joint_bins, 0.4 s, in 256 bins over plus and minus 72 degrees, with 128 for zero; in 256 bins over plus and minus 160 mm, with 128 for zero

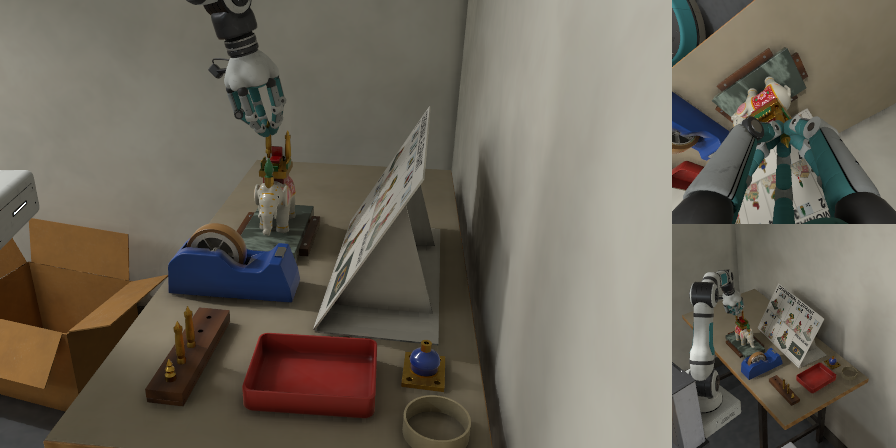R joints -40 24 91 -9 51 50, 559 373 220, 26 5 -97, 96 -10 25, 7, tips 0 -12 146, 11 -4 146, 8 9 147, -7 9 147, -10 -4 147. Torso joints 610. Camera 623 -812 547, 6 91 -41, 100 -6 1

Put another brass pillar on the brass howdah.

127 128 129 126 127 130 0 128 128 128 128 128 128 128 128 128 128 128 128 128 128 128 128
